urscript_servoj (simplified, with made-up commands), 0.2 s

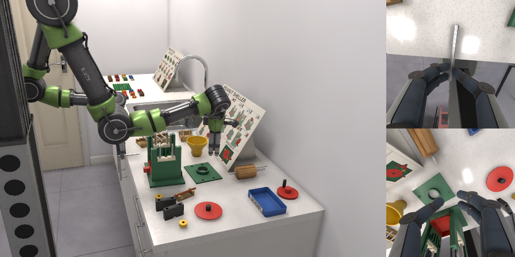R joints 2 14 92 36 -89 117, 578 -169 151, 0 0 -100, -41 -91 0, 24, tips 0 -21 145, 12 20 147, -12 20 147. L joints -5 -29 112 40 -83 88, 267 135 21, 0 0 -100, -3 -100 0, 4, tips 0 11 145, 12 -10 147, -12 -10 147. Torso joints 839. Base. Camera 124 -1182 709, 31 86 -39, 94 -33 3
right: servoj([0.0282, 0.2479, 1.6016, 0.6364, -1.5478, 2.0478])
right: rq_move(206)
right: set_thumb([0.000, -0.021, 0.145])
right: set_index([0.012, 0.020, 0.147])
right: set_middle([-0.012, 0.020, 0.147])
left: servoj([-0.0824, -0.5010, 1.9473, 0.7039, -1.4401, 1.5322])
left: rq_move(248)
left: set_thumb([0.000, 0.011, 0.145])
left: set_index([0.012, -0.010, 0.147])
left: set_middle([-0.012, -0.010, 0.147])
set_torso([0.839])
set_base([0.000, 0.000, 0.0000])

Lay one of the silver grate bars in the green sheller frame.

right: set_thumb([0.000, -0.020, 0.145])
left: servoj([-0.0824, -0.5098, 1.9897, 0.7015, -1.4604, 1.5617])
left: rq_move(255)
left: set_thumb([0.000, 0.004, 0.142])
left: set_index([0.012, -0.004, 0.144])
left: set_middle([-0.012, -0.004, 0.145])
set_base([0.000, 0.000, 0.0002])
